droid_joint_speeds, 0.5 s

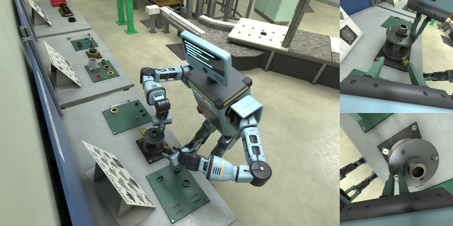R joints 122 13 -88 98 -84 92 10, 449 2 130, 1 0 -100, 96 -27 1, 12. L joints 99 64 -80 112 -53 44 -55, 483 155 122, 12 -85 -51, -99 -14 0, 64. Torso joints 419. Base. Camera 900 770 1134, -40 -60 -69, -86 51 5

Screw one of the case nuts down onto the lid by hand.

[0.07, -0.01, -0.08, -0.01, 0.07, -0.07, 2.02, 1.00, 0.00, 0.00, 0.00, 0.00, 0.00, 0.00, 0.00, 0.42, 0.000, 0.000, 0.000, 0.000]
